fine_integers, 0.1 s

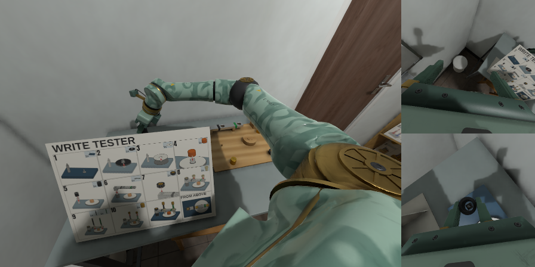R 640 -184 132, 43 33 -84, 61 -79 0, 35. L 320 391 409, 68 -9 -73, -8 -100 5, 110. Base. Head -43 41. Camera 121 -57 502, 56 -52 -65, -68 -73 0
64045,-18374,13177,-26948,-9203,-7910,3512,32042,39077,40884,28549,-814,11174,11000,0,0,0,-7460,7088

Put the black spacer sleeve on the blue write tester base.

64072,-18376,11276,-26947,-9194,-7927,3030,32031,39081,40906,28543,-815,11180,11000,-1,9,2,-7456,7089
